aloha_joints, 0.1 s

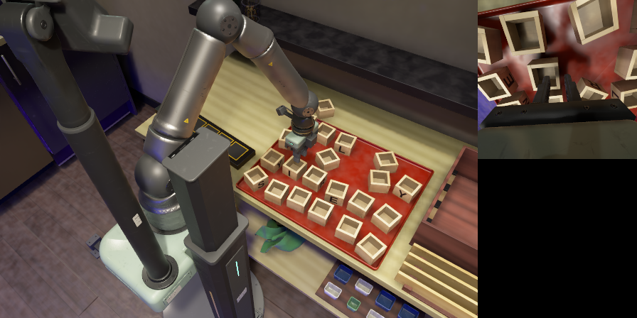R joints 92 36 -22 118 25 30 -129, -115 -415 847, 0 0 -100, -6 -100 0, 26. Torso joints 525. Base. Camera -509 296 1795, 44 -47 -76, -78 -62 -7
[1.612, 0.622, -0.379, 2.068, 0.437, 0.532, -2.246, 0.24, 0.525, 0.000, 0.000, 0.000]

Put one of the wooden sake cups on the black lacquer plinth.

[1.645, 0.679, -0.338, 2.064, 0.465, 0.474, -2.268, 0.24, 0.525, 0.000, 0.000, 0.000]
